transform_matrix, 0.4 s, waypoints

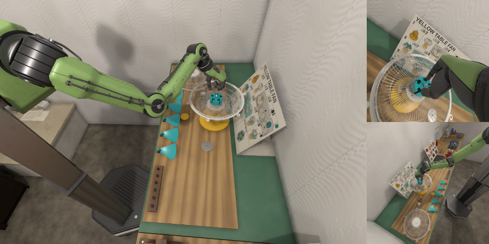R 562 -457 248, -6 7 -100, 42 -90 -9, 15, tips 15 26 124, 15 68 125, 6 44 74, -10 40 66. Base. Camera -92 -714 887, 50 36 -79, 51 -86 -7
matrix: 0.904 0.423 -0.060 0.562 0.427 -0.901 0.072 -0.457 -0.023 -0.091 -0.996 0.248; gripper: 0.015; thumb: 0.015 0.026 0.124; index: 0.015 0.068 0.125; middle: 0.006 0.044 0.074; ring: -0.010 0.040 0.066
base: 0.000 0.000 0.000

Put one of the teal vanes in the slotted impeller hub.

matrix: 0.624 0.766 -0.153 0.549 0.772 -0.635 -0.026 -0.375 -0.117 -0.102 -0.988 0.245; index: 0.015 0.067 0.125; middle: 0.006 0.044 0.075
